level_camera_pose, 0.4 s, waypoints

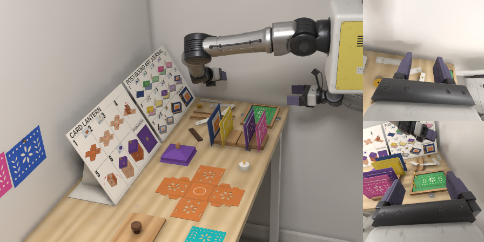R 404 986 2006, -93 6 36, 36 0 93, 94. L 107 971 2193, 53 46 71, 85 -32 -43, 50. Base. Camera 1937, -3 47 88, 100 6 0
R601747751407506536536500593094 L527743798553546571585468457050 B500500500

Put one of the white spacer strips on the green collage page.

L521749803519561577597497478050
